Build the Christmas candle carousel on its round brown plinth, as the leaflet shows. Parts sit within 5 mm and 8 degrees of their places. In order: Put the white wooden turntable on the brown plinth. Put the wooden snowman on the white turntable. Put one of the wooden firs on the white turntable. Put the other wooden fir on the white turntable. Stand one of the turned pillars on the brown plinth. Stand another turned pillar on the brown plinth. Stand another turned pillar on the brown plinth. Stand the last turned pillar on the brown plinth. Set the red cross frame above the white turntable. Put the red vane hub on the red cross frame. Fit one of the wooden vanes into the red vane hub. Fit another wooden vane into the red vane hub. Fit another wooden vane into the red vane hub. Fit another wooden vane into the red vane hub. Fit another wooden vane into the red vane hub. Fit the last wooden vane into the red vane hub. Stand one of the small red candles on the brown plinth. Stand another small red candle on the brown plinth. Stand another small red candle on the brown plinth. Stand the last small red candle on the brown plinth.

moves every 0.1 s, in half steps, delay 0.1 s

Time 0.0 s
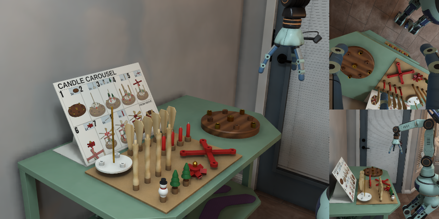C520 R605579564500600500438500422142t500418647i571541647m429541647e627495483

hold
R500494500
R498478501e500480500
R498464501e501460502
R498462501e501452502
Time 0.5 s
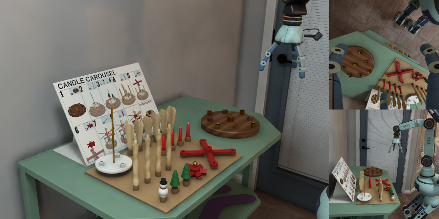C520 R605575564500600500438500422142t500418647i571541647m429541647e628494483

R498474501e501462502
R502490499e501482502
hold
hold
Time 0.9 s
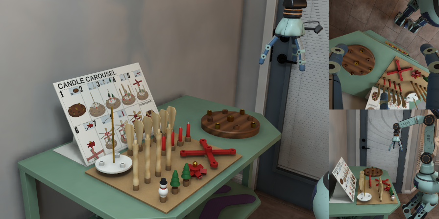C520 R605572564500600499438500422142t500418647i571541647m429541647e628486483

hold
hold
hold
B505505501
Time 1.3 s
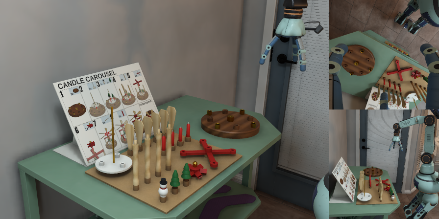C520 R605571564500600500438500422142t500418647i571541647m429541647e628486483

B514513502
B522520503
B526524504
B524522504
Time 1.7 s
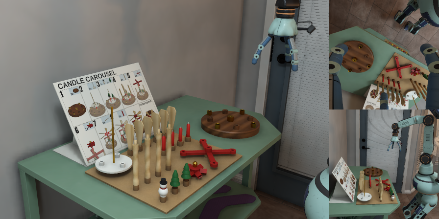C520 R596571563500600500438500421142t500418647i571541647m429541647e621486483

B516515503
hold
hold
hold
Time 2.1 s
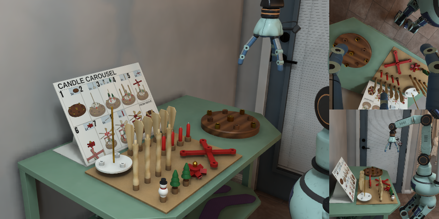C520 R587571562500600500439500421142t500418647i571541647m429541647e611486482

hold
hold
hold
hold
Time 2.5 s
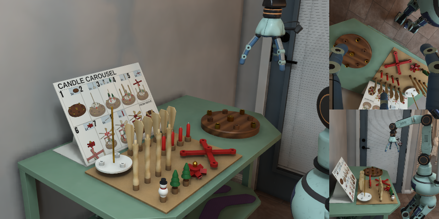C520 R588571562500600500439500421142t500418647i571541647m429541647e611486482

R493486497t500502500i498499500m502499500
R479474492t500512500i490494500m510494500
R446488482i490494500m510494500
R415512471t500510499i491495499m509495499
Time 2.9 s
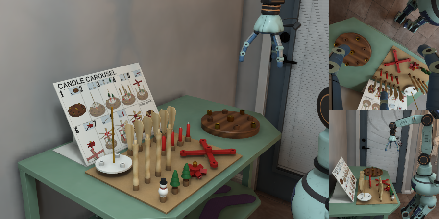C520 R584568561500600500439500421133t500426647i564537647m436537647e612486481

R394524463t500507499i491495499m509495499
R384526460t500506500i490495500m510495500
R380524458t500506500i489494500m511494500
R380526458t500506500i489494500m511494500
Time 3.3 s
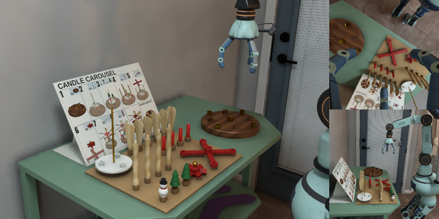C520 R562573553501600500439501421109t500435646i553531647m447531647e611487485

R379526459t500507500i490494500m510494500
R382524459t500508500i490494500m510494500
R379524459t500509500i490494500m510494500
R382524459t500509500i490494500m510494500
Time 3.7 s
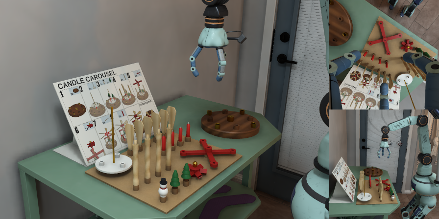C520 R536578544501600500439501421084t500444646i541524647m459524647e602489492

R379524459t500509500i490494500m510494500
R379522459t500511500i490494500m510494500
R378522457499502503500t500512500i496497500m504497500
R378522457t500512500i496497500m504497500
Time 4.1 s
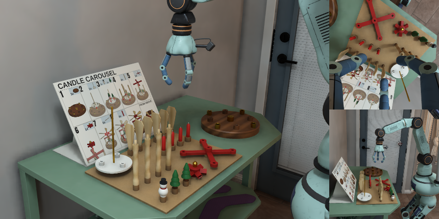C520 R507583533501600500438501421055t500459647i528516647m472516647e582497498

R382522459t500512500i497498500m503498500
R379522459t500503499i493496498m507496498
R379522459t500512496i481489492m519489492
R382520459t500504499i496498499m504498499
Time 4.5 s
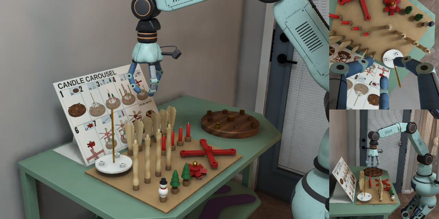C520 R481587524501600500438501421036t500469645i520511644m480511644e562509499

R388520462t500512497i490494496m511494496
R400520466t500497502i510506504m490506504
R437526479t500496502
R470532491
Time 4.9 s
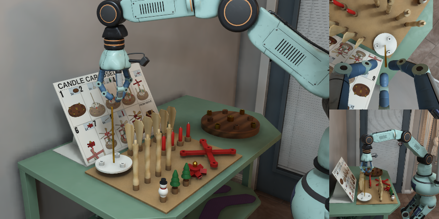C520 R462592517501600500438501422034t500473645i521512645m479512645e546527498

R492520498
R497506499
hold
hold
R501518502t500504500i496498500m504498500
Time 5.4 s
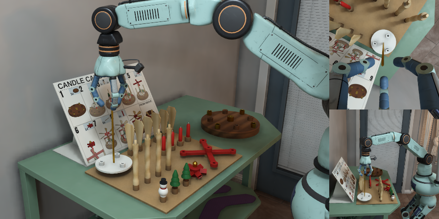C520 R460595517500600500438500422042t500471646i525514646m475514646e545528498

R502540503
R502560503t500504500
R502570503t500504500i496498500m504498500
R501568502t500504500i496498500m504498500
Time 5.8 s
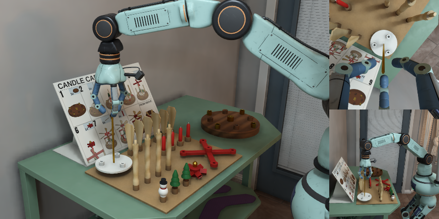C520 R461604517500600500438500421034t500475646i521512646m479512646e544530499

R501560502t500504500i496498500m504498500
R500544500t500504500i496498500m504498500
R500530500t500504500i496498500m504498500
R500514500t500504500i496498500m504498500
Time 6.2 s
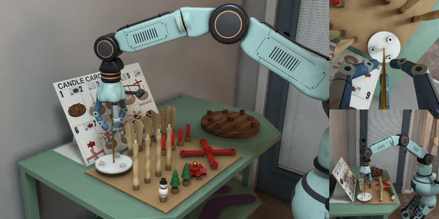C520 R461615518500600500438500421025t500480646i518510646m482510646e543532499

Rt500504500i496498500m504497500
Rt500504500i496497500m504497500
Rt500504500i496497500m504497500
Rt500504500i496497500m504498500
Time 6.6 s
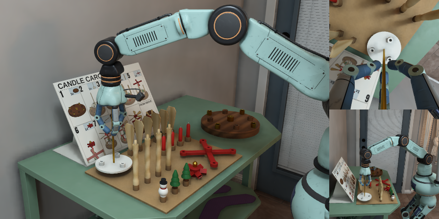C520 R461617518500600500438500421015t500485646i513508647m487507647e542532499

Rt500504500i496498500m504498500
Rt500504500i496498500m504498500
Rt500504500i495498500m505497500
Rt500501500i497498500m503498500
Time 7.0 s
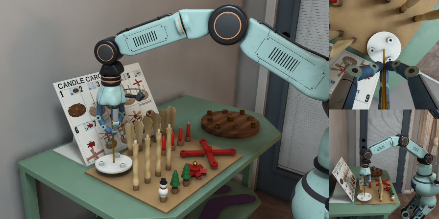C520 R461617518500600500438500421004t500490647i509505647m491505647e543532499

Rt500503498i495497497m505497497
Rt500507496i491494493m509495493
Rt500510494i488493491m513493491
Rt500509495m512494492
